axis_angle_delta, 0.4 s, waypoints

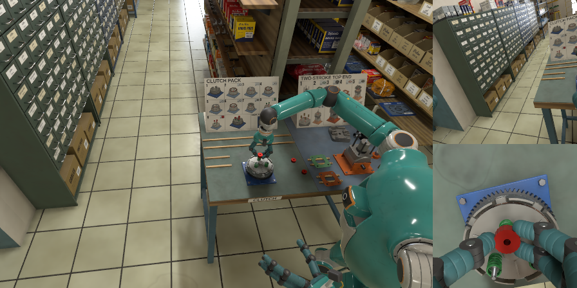R 530 -214 106, 1 -1 -100, -95 -31 0, 15, tips 0 -16 144, 12 15 146, -12 15 145. L 360 334 338, 81 -58 -7, -56 -75 -36, 126, tips 0 75 145, 12 -74 147, -12 -74 147. Base. Camera 445 679 1011, 23 -68 -70, -93 -36 4

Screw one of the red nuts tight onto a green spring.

right position: -0.1 -0.3 0.0; rotation: 0.02 -0.01 -1.00 51.1; gripper: 0.0; thumb: 0.0 0.9 -0.3; index: 0.0 -0.8 -0.3; middle: 0.0 -0.7 -0.2
left position: 0.0 0.0 0.0
base: 0.0 0.0 0.0
